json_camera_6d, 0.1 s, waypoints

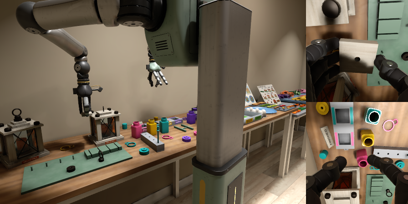R 8 -119 1164, 3 98 18, 61 13 -79, 29, tips 0 -24 145, 23 102 129, 0 23 146, -23 101 131. L -358 53 921, 2 98 18, 45 15 -88, 47, tips 0 33 145, 23 -32 146, 0 -32 146, -23 -32 146. Base. Camera 426, -2 -98 -18
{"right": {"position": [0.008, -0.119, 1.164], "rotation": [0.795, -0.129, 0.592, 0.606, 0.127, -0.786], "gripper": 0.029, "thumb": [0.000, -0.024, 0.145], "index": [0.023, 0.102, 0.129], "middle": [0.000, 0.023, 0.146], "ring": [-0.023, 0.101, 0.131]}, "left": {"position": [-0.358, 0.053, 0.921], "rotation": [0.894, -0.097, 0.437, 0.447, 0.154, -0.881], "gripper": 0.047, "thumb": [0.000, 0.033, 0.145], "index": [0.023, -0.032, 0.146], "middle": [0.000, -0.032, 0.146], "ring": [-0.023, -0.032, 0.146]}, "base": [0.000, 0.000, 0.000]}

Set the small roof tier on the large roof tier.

{"right": {"position": [0.008, -0.119, 1.164], "rotation": [0.795, -0.126, 0.593, 0.606, 0.127, -0.786], "gripper": 0.030, "thumb": [0.000, -0.025, 0.145], "index": [0.023, 0.102, 0.130], "middle": [0.000, 0.022, 0.146], "ring": [-0.023, 0.104, 0.128]}, "left": {"position": [-0.353, 0.037, 0.948], "rotation": [0.875, -0.102, 0.474, 0.484, 0.149, -0.862], "gripper": 0.033, "thumb": [0.000, 0.022, 0.143], "index": [0.023, -0.026, 0.146], "middle": [0.000, -0.026, 0.146], "ring": [-0.023, -0.026, 0.146]}, "base": [0.000, 0.000, 0.000]}
